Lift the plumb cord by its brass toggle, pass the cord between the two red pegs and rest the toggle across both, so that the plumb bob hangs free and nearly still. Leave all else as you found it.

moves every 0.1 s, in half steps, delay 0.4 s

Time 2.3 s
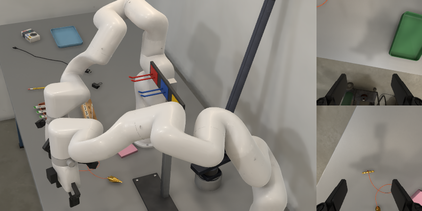C537 R419820604500600500546500589089e491695644 L436797531500600500555500416089e539714514

hold
R500510500500500500463
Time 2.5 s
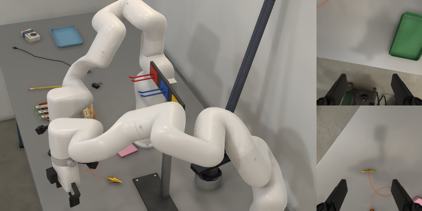C537 R421822603500600500537500593089e491695643 L436797531500600500555500416089e539714514

R498520499
R501536498
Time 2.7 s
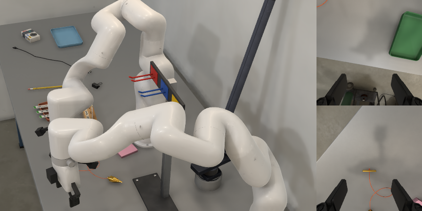C537 R421822602500600500536500593089e490695643 L436797531500600500555500416089e539714514

R499540497500498500500
R502542501
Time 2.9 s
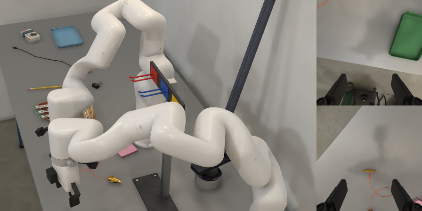C537 R421823602500600500536500593089e490695643 L436797531500600500555500416089e539714514

R500534500499498502500
R499524502
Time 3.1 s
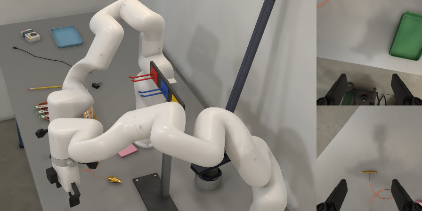C537 R421826602500600500536500593085e488696642 L436797531500600500555500416089e539714514

R500516500500498500500
hold
